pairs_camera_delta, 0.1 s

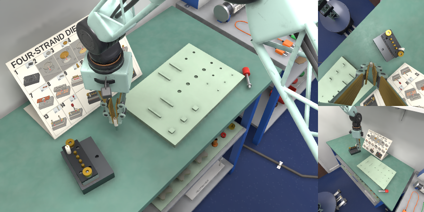R -132 29 1088, 0 60 80, -99 -9 7, 12. Camera 1041, 0 -61 -79

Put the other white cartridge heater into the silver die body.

position x=-32 y=+35 z=-36 rotation rx=-0.8 ry=-0.2 rz=+0.1 grip=-12
